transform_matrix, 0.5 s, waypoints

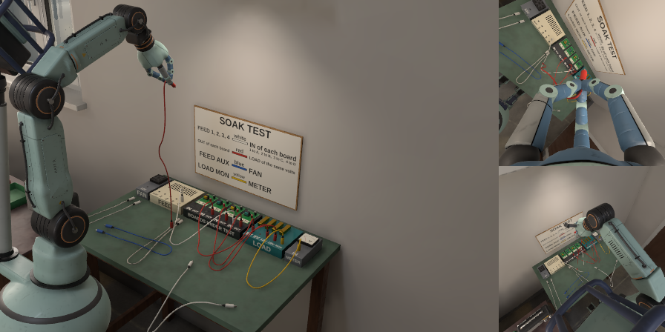R 420 -6 621, 57 -1 -82, 40 -87 28, 1, tips 0 -8 146, 5 3 145, -10 5 148. Base. Camera -760 -1142 1131, 74 51 -45, 58 -81 3
matrix: 0.719 0.398 0.569 0.420 0.488 -0.873 -0.005 -0.006 0.495 0.282 -0.822 0.621; gripper: 0.001; thumb: 0.000 -0.008 0.146; index: 0.005 0.003 0.145; middle: -0.010 0.005 0.148
base: 0.000 0.000 0.000

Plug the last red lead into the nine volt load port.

matrix: 0.666 0.369 0.648 0.420 0.490 -0.872 -0.007 -0.012 0.563 0.322 -0.761 0.724; gripper: 0.000; thumb: 0.000 -0.005 0.145; index: 0.005 0.005 0.146; middle: -0.005 0.003 0.146
